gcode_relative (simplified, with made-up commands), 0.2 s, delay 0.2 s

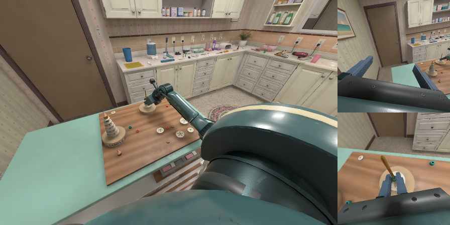R 631 -370 944, 74 13 -66, 17 -99 0, 14. L 338 367 1315, 93 -35 -7, -35 -86 -38, 110. Base. Head -43 40. Camera 92 -58 1362, 56 -52 -64, -68 -73 0

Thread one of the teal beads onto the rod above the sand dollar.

T1 G91 G1 X0.1 Y-0.1 Z-2.3 A-0.3 B0.2 C0.5 S28.3
